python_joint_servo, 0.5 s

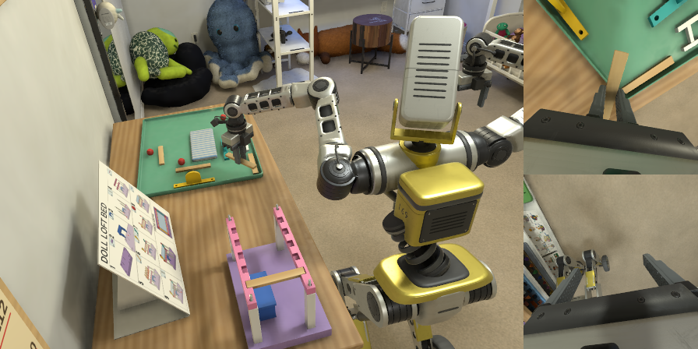R joints -5 115 28 116 -58 97 -145, 320 -338 220, 0 0 -100, 0 -100 0, 110. L joints 112 -16 108 90 71 78 -32, 451 418 94, 4 0 -100, 61 -80 2, 19. Torso joints 236. Base. Camera -750 552 913, 79 -13 -60, -22 -97 -8
right.servo_j([-0.081, 2.005, 0.480, 2.024, -1.009, 1.699, -2.525])
right.gripper.move(0.110)
left.servo_j([1.950, -0.276, 1.889, 1.571, 1.234, 1.356, -0.555])
left.gripper.move(0.019)
torso.move(0.236)
base.move(0.000, 0.000, 0.000)

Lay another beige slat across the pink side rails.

right.servo_j([-0.080, 2.004, 0.480, 2.025, -1.009, 1.699, -2.525])
left.servo_j([2.029, -0.353, 1.738, 1.936, 1.216, 1.419, -0.155])
left.gripper.move(0.000)
